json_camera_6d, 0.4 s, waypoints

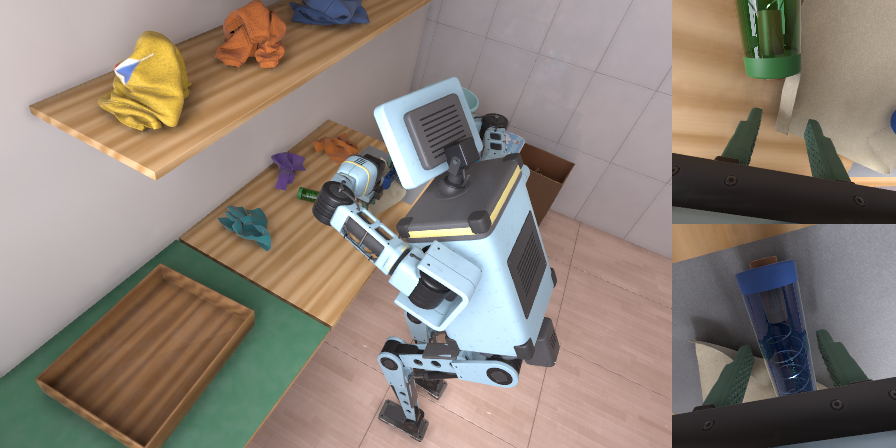R 256 -236 1888, -10 71 69, 86 42 -31, 66. L 119 -64 1679, 1 59 81, 52 -69 50, 45. Base. Camera 1149, 10 -71 -69
{"right": {"position": [0.256, -0.236, 1.888], "rotation": [0.507, -0.562, 0.654, 0.856, 0.417, -0.305], "gripper": 0.066}, "left": {"position": [0.119, -0.064, 1.679], "rotation": [-0.853, -0.419, 0.311, 0.521, -0.693, 0.497], "gripper": 0.045}, "base": [0.000, 0.000, 0.000]}

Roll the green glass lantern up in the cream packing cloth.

{"right": {"position": [0.256, -0.236, 1.887], "rotation": [0.507, -0.562, 0.654, 0.856, 0.418, -0.305], "gripper": 0.060}, "left": {"position": [0.119, -0.064, 1.679], "rotation": [-0.853, -0.418, 0.311, 0.521, -0.693, 0.497], "gripper": 0.005}, "base": [0.000, 0.000, 0.000]}
